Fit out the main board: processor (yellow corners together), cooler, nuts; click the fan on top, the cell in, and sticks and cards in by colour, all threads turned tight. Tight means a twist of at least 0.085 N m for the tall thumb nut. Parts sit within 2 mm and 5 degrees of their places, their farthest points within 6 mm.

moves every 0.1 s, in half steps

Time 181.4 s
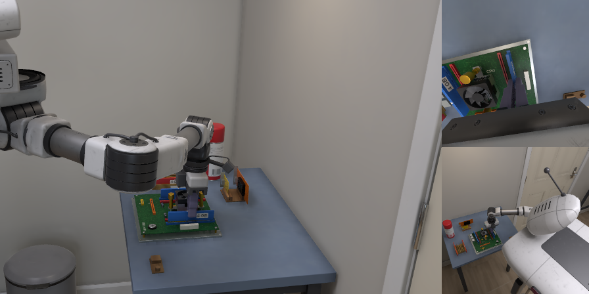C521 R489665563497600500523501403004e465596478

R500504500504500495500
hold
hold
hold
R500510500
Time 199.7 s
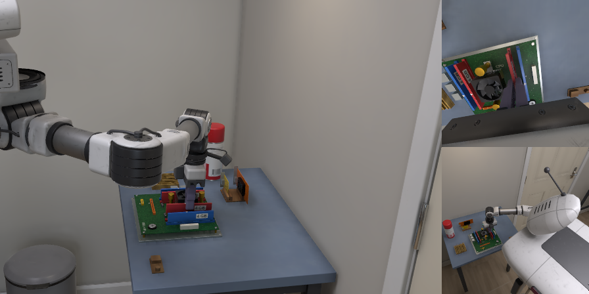C521 R488662568496600501523502403004e467595481

R500500500
hold
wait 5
R502506501
R502512501
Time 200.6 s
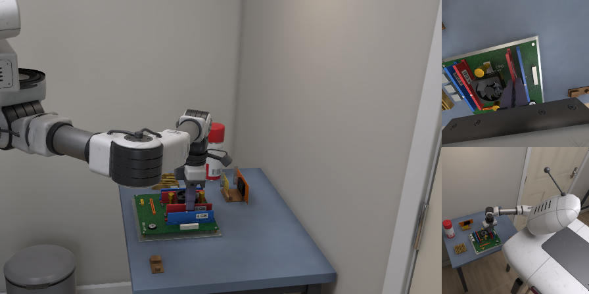C521 R488663568496600501523502403004e467595481

R503514500
R503510500498500499500
R502506501
R502504501500500497500
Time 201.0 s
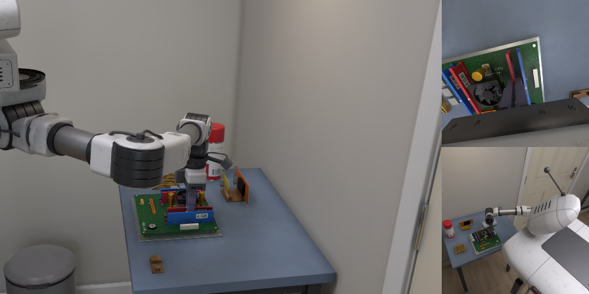C521 R488665568497600500523501403004e467596481

R500504500501500496500
R500504500502500494500
hold
hold
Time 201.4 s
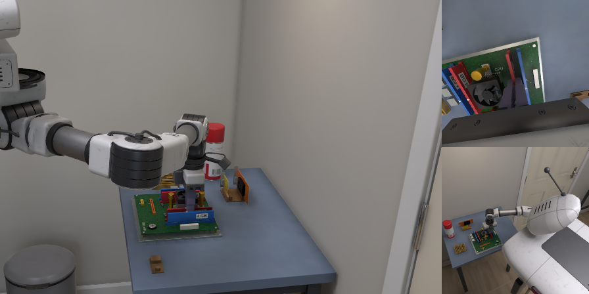C521 R488665568500600501523501403004e467596481

hold
R500510500
R500518500
R500526500
R500534500
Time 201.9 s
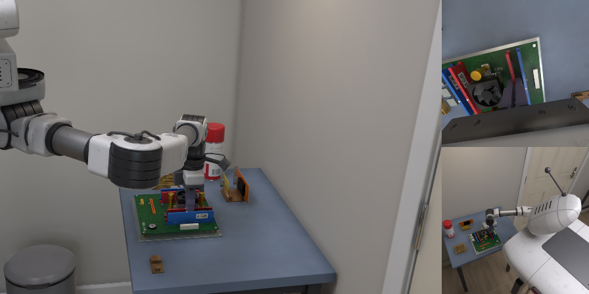C521 R488666568500600502523502403004e467596481

R500534500
hold
hold
R500524500
R500516500
